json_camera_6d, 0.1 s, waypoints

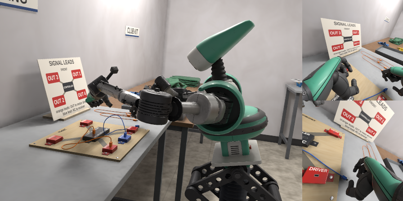R -60 95 1511, -11 98 14, -80 -17 57, 15, tips 17 26 106, 17 68 108, 6 43 75, -10 40 66, -22 39 60. L -201 18 1364, 34 60 72, 75 30 -60, 12, tips 17 -28 107, 18 -66 107, 6 -44 75, -10 -40 66, -21 -39 59. Base. Camera 419, 8 -98 -19
{"right": {"position": [-0.060, 0.095, 1.511], "rotation": [-0.585, 0.052, -0.810, -0.804, -0.174, 0.569], "gripper": 0.015, "thumb": [0.017, 0.026, 0.106], "index": [0.017, 0.068, 0.108], "middle": [0.006, 0.043, 0.075], "ring": [-0.010, 0.040, 0.066], "little": [-0.022, 0.039, 0.060]}, "left": {"position": [-0.201, 0.018, 1.364], "rotation": [0.573, -0.741, 0.351, 0.747, 0.296, -0.595], "gripper": 0.012, "thumb": [0.017, -0.028, 0.107], "index": [0.018, -0.066, 0.107], "middle": [0.006, -0.044, 0.075], "ring": [-0.010, -0.040, 0.066], "little": [-0.021, -0.039, 0.059]}, "base": [0.000, 0.000, 0.000]}

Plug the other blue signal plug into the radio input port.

{"right": {"position": [-0.059, 0.111, 1.513], "rotation": [-0.577, 0.050, -0.815, -0.809, -0.177, 0.561], "gripper": 0.015, "thumb": [0.017, 0.026, 0.106], "index": [0.017, 0.067, 0.107], "middle": [0.006, 0.043, 0.075], "ring": [-0.010, 0.040, 0.066], "little": [-0.022, 0.039, 0.060]}, "left": {"position": [-0.201, 0.018, 1.363], "rotation": [0.570, -0.740, 0.357, 0.751, 0.293, -0.592], "gripper": 0.014, "thumb": [0.017, -0.028, 0.107], "index": [0.018, -0.066, 0.107], "middle": [0.006, -0.044, 0.074], "ring": [-0.010, -0.040, 0.066], "little": [-0.020, -0.039, 0.059]}, "base": [0.000, 0.000, 0.000]}
